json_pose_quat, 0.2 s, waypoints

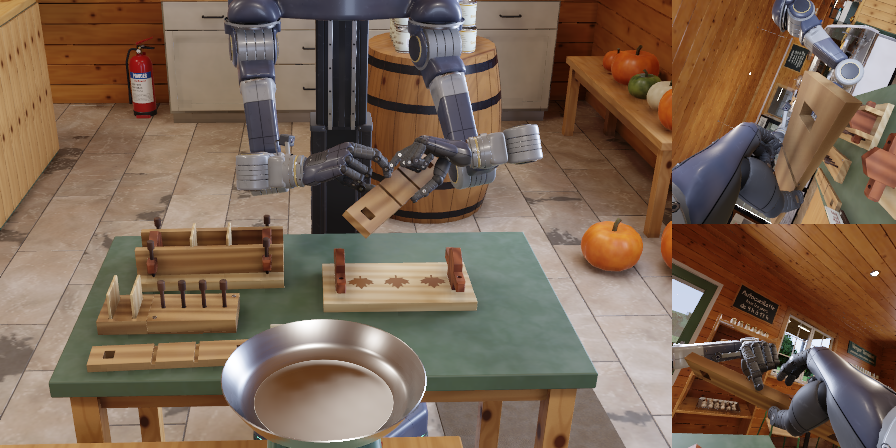R 545 46 282, -1 86 -50, 33 48 82, 37, tips 15 21 124, 24 72 125, 6 73 125, -10 40 66, -21 39 60. L 529 97 266, 28 -70 -66, 41 71 -58, 36, tips 16 -12 124, 16 -80 125, 6 -45 63, -10 -43 56, -22 -42 51. Base. Camera 2015 -79 895, -90 3 -43, 3 100 0
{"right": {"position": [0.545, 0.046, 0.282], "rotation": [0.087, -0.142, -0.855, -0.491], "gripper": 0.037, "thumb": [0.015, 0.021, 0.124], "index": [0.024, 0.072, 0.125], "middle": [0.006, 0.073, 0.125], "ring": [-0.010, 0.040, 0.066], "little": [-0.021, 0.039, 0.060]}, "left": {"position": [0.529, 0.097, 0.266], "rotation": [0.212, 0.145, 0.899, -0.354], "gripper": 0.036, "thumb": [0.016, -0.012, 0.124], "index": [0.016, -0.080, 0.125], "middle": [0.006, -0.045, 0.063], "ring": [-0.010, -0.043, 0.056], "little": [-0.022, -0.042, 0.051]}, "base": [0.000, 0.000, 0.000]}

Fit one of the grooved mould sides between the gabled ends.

{"right": {"position": [0.545, 0.058, 0.274], "rotation": [0.092, -0.156, -0.849, -0.496], "gripper": 0.029, "thumb": [0.015, 0.025, 0.124], "index": [0.024, 0.067, 0.125], "middle": [0.006, 0.069, 0.125], "little": [-0.021, 0.040, 0.060]}, "left": {"gripper": 0.021, "thumb": [0.018, -0.045, 0.116], "index": [0.019, -0.048, 0.117], "ring": [-0.011, -0.043, 0.056]}, "base": [0.001, 0.001, 0.000]}
